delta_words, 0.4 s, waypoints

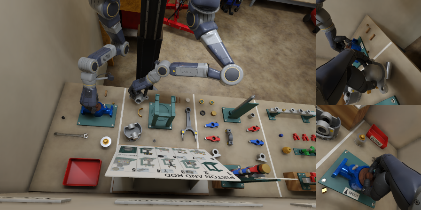R -228 832 390, 0 100 0, -3 0 -100, 8, tips 18 29 106, 18 62 108, 6 43 71, -10 40 63, -21 39 57. L -2 820 482, -1 97 -25, 100 0 -3, 44, tips 16 -15 125, 25 -75 125, 7 -74 125, -10 -43 56, -22 -42 51. Base. Camera 1765, 12 88 45, 99 -13 0

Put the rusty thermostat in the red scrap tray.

R up 50 near 10 tipaway 0 close 8t500507498i502491496m500500495r500500495l501501497 L right 1 up 1 tipaway 0 close 15t501470492i498516496m500514495r500501500l500500500 B500500500
